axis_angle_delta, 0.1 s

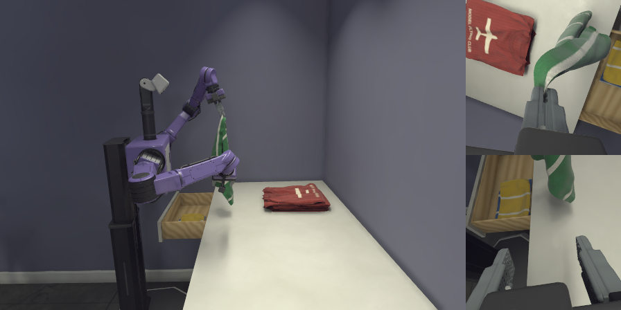R 383 -230 1048, -5 77 -64, 100 0 -9, 69. L 419 48 1332, 30 -4 -95, -94 14 -31, 2. Base. Camera 283 -1547 1456, 11 97 -21, 99 -12 -3

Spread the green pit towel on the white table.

right position: 0.0 0.0 0.0
left position: 0.0 0.0 0.0; gripper: 0.1
base: 0.0 0.0 0.0
